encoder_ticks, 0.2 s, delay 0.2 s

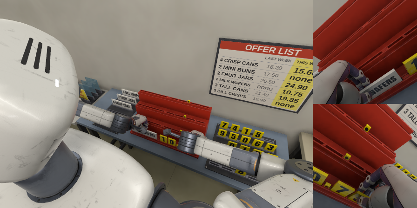R joints 66 42 -98 121 -158 81 -84, 478 -124 871, 3 0 -100, 99 -10 3, 2, tips 16 37 125, 25 53 126, 6 55 126, -10 42 59, -22 40 54. L joints 67 49 -103 123 14 -71 94, 478 152 866, 11 -2 -99, -99 1 -11, 1, tips 15 -39 124, 24 -55 125, 6 -55 125, -10 -42 56, -22 -41 51. Torso joints 743. Base. Camera 25 -206 1571, 64 37 -67, 44 -90 -8
2799,2521,929,3423,254,2971,1093,2,16,37,125,25,53,126,6,55,126,-10,42,59,-22,40,54,2805,2606,878,3452,2209,1240,3122,1,15,-39,124,24,-55,125,6,-55,125,-10,-42,56,-22,-41,51,743,0,0,2048

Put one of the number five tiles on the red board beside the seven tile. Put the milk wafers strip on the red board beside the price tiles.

2808,2527,934,3443,264,2985,1092,10,15,32,125,25,59,126,6,59,126,-10,41,59,-22,40,54,2824,2614,873,3474,2222,1228,3123,8,15,-34,124,23,-59,125,6,-59,125,-10,-42,56,-22,-41,51,744,0,0,2048
